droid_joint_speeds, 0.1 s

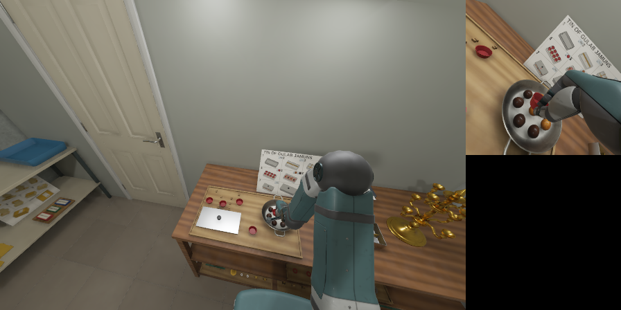R joints -5 37 134 -33 3, 515 54 118, 9 3 -100, 99 5 9, 0, tips 15 40 124, 17 51 126, 6 44 68. Torso joints 747. Base. Camera 24 191 890, 76 16 -63, 21 -98 0

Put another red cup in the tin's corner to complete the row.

[0.62, 0.01, -0.17, 0.24, 0.08, 1.00, 0.000, 0.000, 0.000, 0.000, 0.000, 0.000, 0.000, 0.000, 0.000, 0.000, 0.000, 0.000, 0.00]
